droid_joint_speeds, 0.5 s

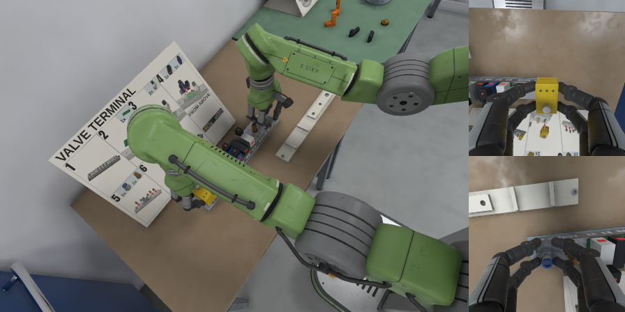R joints -20 11 41 58 125 141 60, 538 -31 57, 0 0 -100, 7 100 0, 14, tips 18 -16 147, 18 15 147, -18 17 147, -18 -17 146. L joints 9 -11 81 43 119 150 21, 512 264 133, 0 0 -100, -1 100 0, 27, tips 18 21 146, 18 -22 145, -18 -22 146, -18 22 146. Torso joints 749. Base. Camera 228 330 699, 42 -28 -86, -77 -61 -18

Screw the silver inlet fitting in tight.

[0.07, -0.07, 0.28, -0.33, 0.16, -0.22, -2.14, 0.85, 0.000, 0.000, 0.000, 0.000, 0.000, 0.000, 0.000, 0.002, 0.000, 0.000, 0.000, 0.000, 0.00, 0.00, 0.00, 0.00, 0.00, 0.00, 0.00, 0.90, 0.000, 0.000, 0.000, 0.000, 0.000, 0.000, 0.000, 0.000, 0.000, 0.000, 0.000, 0.000, 0.000, 0.000, 0.000, 0.000]
